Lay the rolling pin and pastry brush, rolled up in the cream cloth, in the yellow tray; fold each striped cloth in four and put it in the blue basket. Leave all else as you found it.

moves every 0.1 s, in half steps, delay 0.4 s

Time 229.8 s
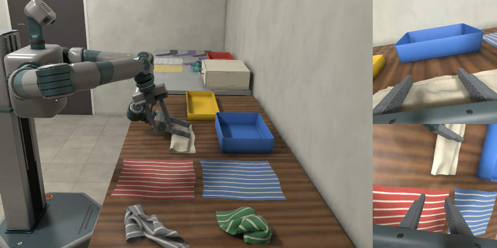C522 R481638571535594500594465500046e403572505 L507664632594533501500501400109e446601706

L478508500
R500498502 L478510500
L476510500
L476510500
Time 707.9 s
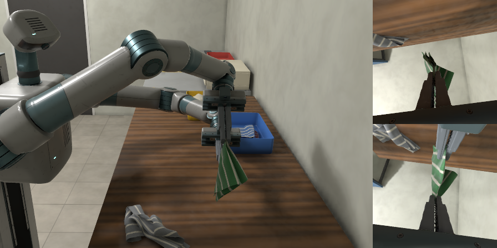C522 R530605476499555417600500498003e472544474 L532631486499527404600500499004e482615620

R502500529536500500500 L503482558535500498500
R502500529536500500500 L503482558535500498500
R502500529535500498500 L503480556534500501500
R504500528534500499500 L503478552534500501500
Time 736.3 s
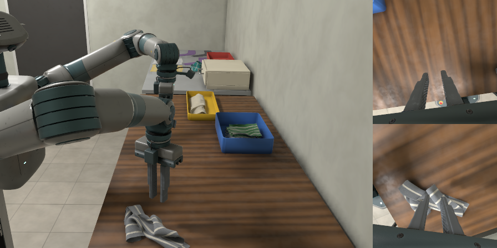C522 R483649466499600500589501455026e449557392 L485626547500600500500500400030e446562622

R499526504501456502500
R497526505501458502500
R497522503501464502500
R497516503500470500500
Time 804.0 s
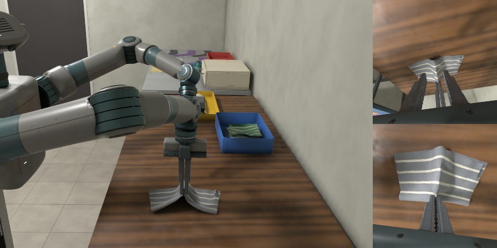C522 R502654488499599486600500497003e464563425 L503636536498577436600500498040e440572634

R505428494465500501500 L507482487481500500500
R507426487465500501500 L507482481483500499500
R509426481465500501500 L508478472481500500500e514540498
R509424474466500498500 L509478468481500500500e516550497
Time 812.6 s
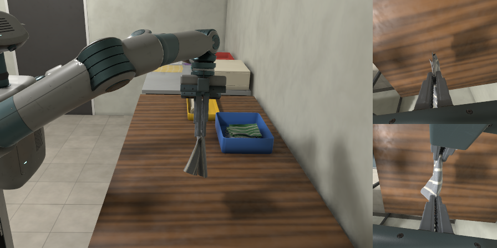C522 R514607487499599483600500497003e457545435 L513617512499591460600500498008e456557601

R503502516529500499500e506520460 L504476526529500499500
R502500512521500500500e504516474 L502482518523500499500
R500500506513500500500
hold
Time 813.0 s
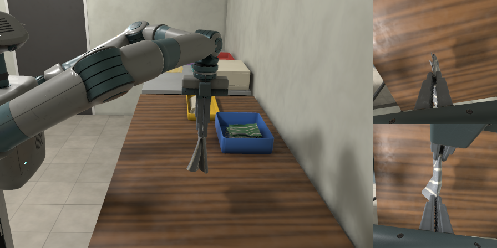C522 R515608491500600503600500497003e457548426 L515613517499598478600500498008e455549593

R499498503
hold
hold
hold
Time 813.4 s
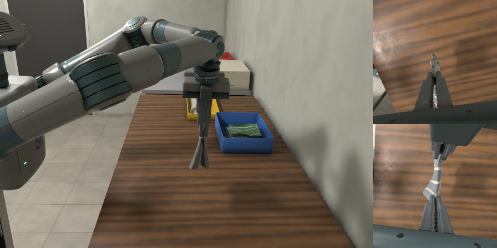C522 R515608492500599512600500497003e457549422 L515611519500599488600500498008e455546588

hold
R496498495494500500500 L496504495494500500500
R496496493487500500500 L497508490487500500500
R494494489477500501500 L495516485477500501500
R494494489471500501500 L496520480471500501500
R493494485466500500500 L494522475466500500500
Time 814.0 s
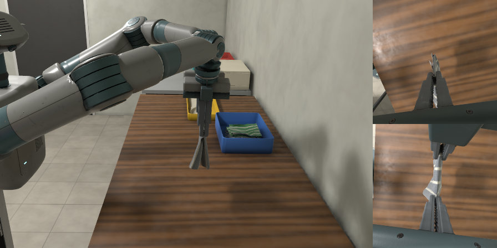C522 R515608492500599512600500497003e457549422 L515611519500599488600500498008e455546588

R493494485464500499500 L493524473465500501500e505548551
R494492481464500499500 L493524471465500501500
R494492481464500499500 L493524471465500501500
R494494481465500501500 L495522470465500501500
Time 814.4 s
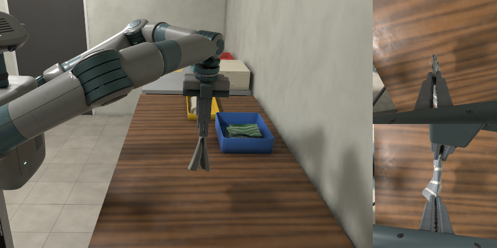C522 R515608490499600500600501497003e457547429 L515614517499597476600500498008e456552595

R494494481465500501500 L494524468465500501500
R494496481465500501500 L495522466464500499500
R493496479465500501500 L494522460464500499500e506562534
R493496477465500501500 L492520456465500501500
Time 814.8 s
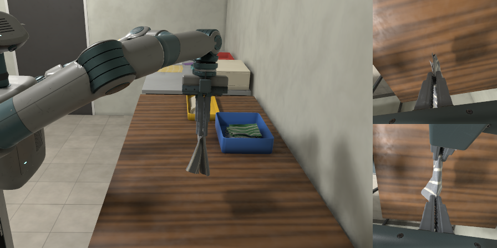C522 R514607488499598480600500497003e457544439 L514618512499590457600501498008e456560604

R492496475465500501500 L494518454465500501500
R493496473465500501500 L493520452465500501500
R494496475466500500500 L495520451465500501500
R494496475466500500500 L493520452465500501500
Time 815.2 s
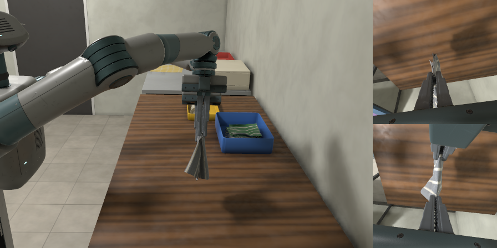C522 R514606485498592461600500497003e457545449 L514623507498580440600500498008e457569610

R494496475466500500500 L494518454466500500500
R493498477468500499500 L493516458470500499500
R495498483475500500500 L495512466475500500500
R494498489 L495508478
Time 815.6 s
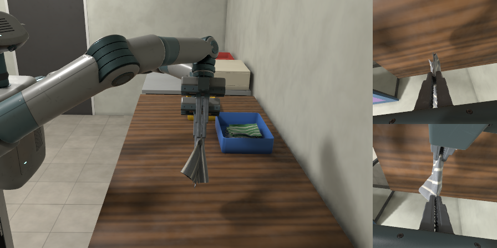C522 R513606481498583444600501497003e456546457 L513626499498567425600500497008e458582613

hold
L496500495
R497498497 Le503496495
hold
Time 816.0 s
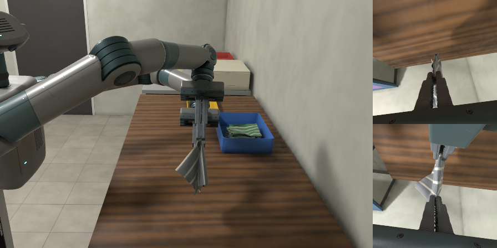C522 R512606478498572430600500497003e457548462 L512629493498553415600500497008e459592615

hold
hold
hold
hold
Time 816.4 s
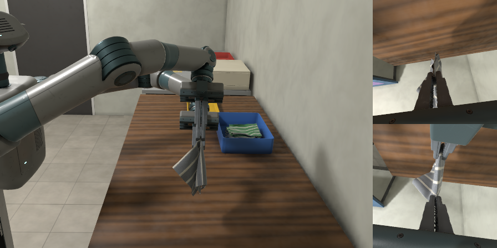C522 R512606477498571429600500497003e456548462 L512629492497552414600500497008e459592615

hold
R497500497 L497498497
hold
hold
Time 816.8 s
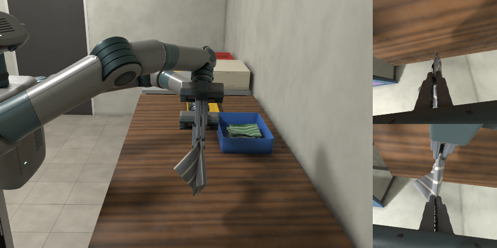C522 R512606477498571429600500497003e457548462 L512629492497552414600500497008e459592615

hold
L497498497500500500512
hold
hold
R497498497 L497498499
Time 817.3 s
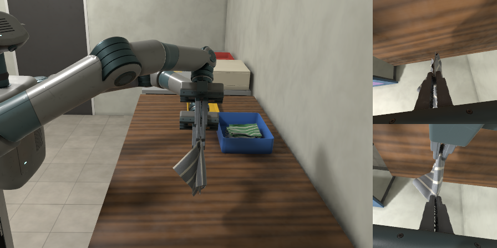C522 R512606477498571429600500497003e457548462 L512629492497552414600500497008e459592615

hold
hold
hold
hold
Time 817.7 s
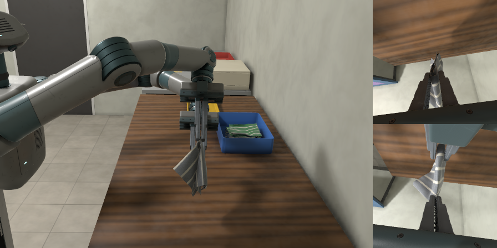C522 R512606477498571430600500497003e457548462 L512629492497552414600500497020e459592615

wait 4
L497498499500500500490
L497498499500500500490
L497498499500500500495
L497498497500500500495
hold
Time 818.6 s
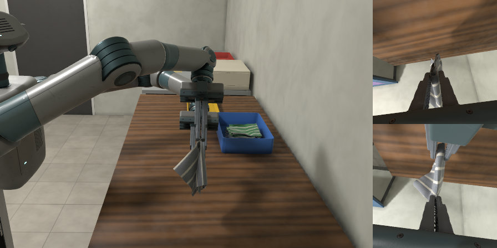C522 R512606477498571430600500497003e457548462 L512629492497552414600500497010e459592615

hold
hold
hold
hold
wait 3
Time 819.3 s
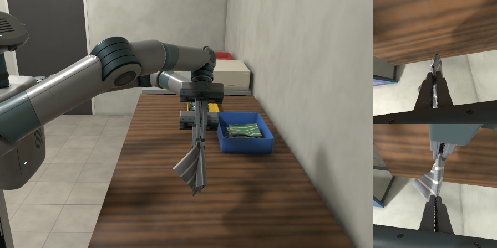C522 R512606477498571430600500497003e457548462 L512629492497551414600501497008e459592615

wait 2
R497498503506500500500 L500494506506500498500
R498498507513500500500 L501488516514500498500
R500498513523500499500 L503482529523500499500
R501498516529500499500e500490473 L501476537531500499500
R502498518535500499500 L503474543535500499500
R500496521537500499500 L504472547537500499500
R500496521537500499500 L505474549538500501500
R503496522537500499500 L502474547538500501500
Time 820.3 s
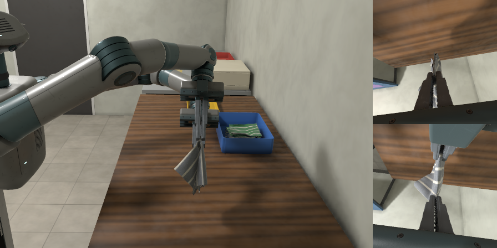C522 R512606479498576435600500497003e456546459 L512628495498558418600500497008e458585614

R503498522537500499500 L504472545537500499500e495430466
R502500520536500501500 L502472541537500499500e494430462
R502500518535500499500 L503470537537500499500e498434454
R501500516537500499500 L501470531537500499500e500438448
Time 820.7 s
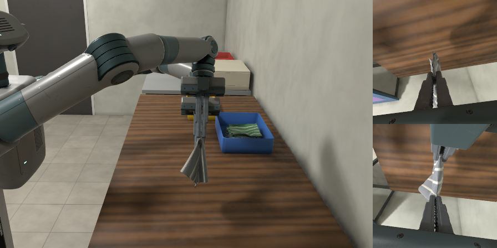C522 R513606483499588452600500497003e456544451 L513624503498573432600500497008e457573611

R500500515537500499500 L501470529537500499500e501442443
R500502515538500501500 L500470525537500499500e502446441
R500502513538500501500 L501470525537500499500e501450437
R500502515537500499500 L502468527537500499500e502454434
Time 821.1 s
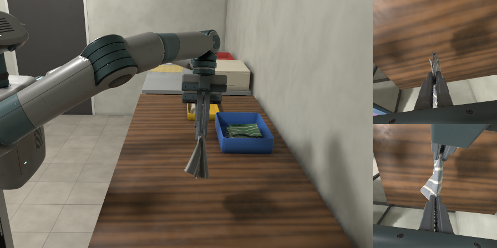C522 R514606486499596470600500497003e457544442 L514619510498586448600500497008e456561605

R500502515537500499500 L502470527536500501500e502456432
R500500515535500499500 L501468525535500499500e502460432
R500500513532500501500 L500472521532500501500
R501500510525500500500 L499478517527500498500
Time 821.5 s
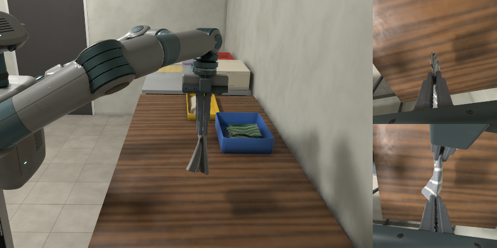C522 R515607489499600491600500497003e457546431 L515615514499594467600500497008e455552596

L497486511516500499500
L498494507
R497498503502500499500
hold
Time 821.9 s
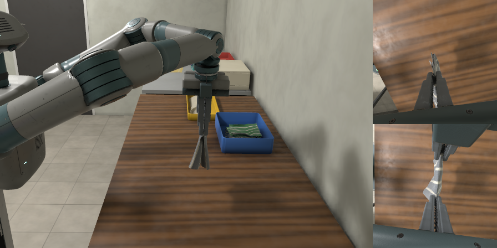C522 R515607491500599511600500497003e457549421 L516610518499599486600500497008e455546587

hold
hold
hold
hold
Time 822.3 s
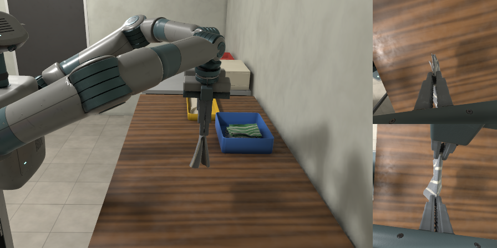C522 R515607492500599515600500497003e457550420 L516609519500600491600500497008e455545585

R498498501
hold
hold
hold
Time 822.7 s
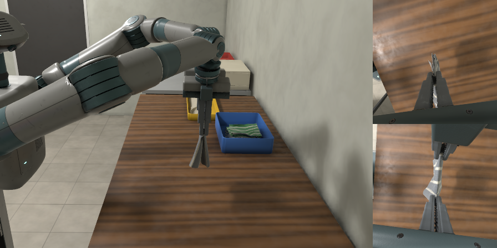C522 R515607492500599516600500497003e457550419 L516609519500600491600500497008e455545585

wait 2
R497498499494500500500 L496504495494500500500
R496496495487500500500 L497510490487500500500
R495496491477500501500 L495518485477500501500
R494496487469500501500 L496522480471500501500
R493496485465500501500 L493526477465500501500
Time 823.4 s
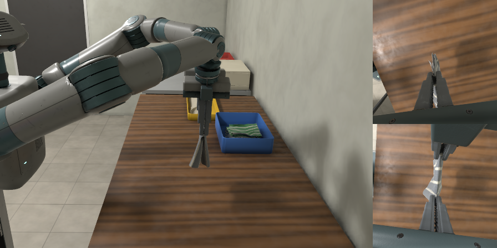C522 R515607492500599515600500497003e457550420 L516609519500600491600500497008e455545585

R495496485462500499500 L494526475463500501500e505548557
R493496483464500499500 L493528473463500501500
R495496483464500499500 L493528473463500501500
R494496481465500501500 L493528471464500499500
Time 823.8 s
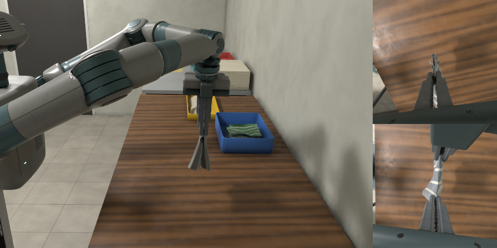C522 R515607490499600500600501497003e457547428 L515613516499597477600500497008e456550593

R494496481463500501500 L495528470464500499500
R494496481463500501500 L495524464464500499500
R493496479462500499500 L494524460463500501500
R495496477464500499500 L492522456463500501500e508568531
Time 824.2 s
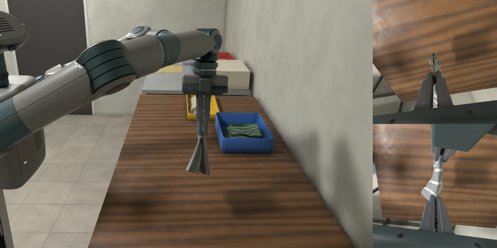C522 R514606488499598480600500497003e457545438 L514618512498590457600501497008e456558602

R494498475464500499500 L494522454463500501500
R494496475465500501500 L495522451465498501500
R492498475465500501500 L495520451465500501500
R494498475465500501500e497514558 L495520451463500501500
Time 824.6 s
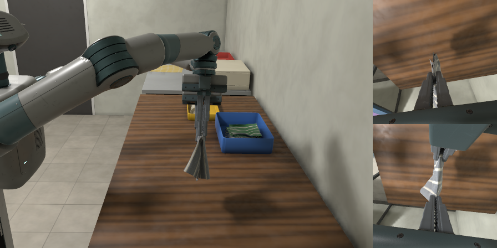C522 R514606485499592460600500497003e457545448 L514622506498579439600500497008e457569609

R494498475465500501500 L493520452462500499500
R493496479468500499500 L493518458468500499500
R495496483475498500500 L494514466475500500500
R494496487483500499500 L497506476
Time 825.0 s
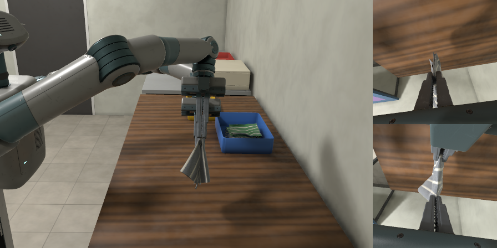C522 R513606481498582442600500497003e457546456 L513626498497565424600501497008e458581613

R495498491492500500500 L498502486492500500500
hold
hold
L497498499
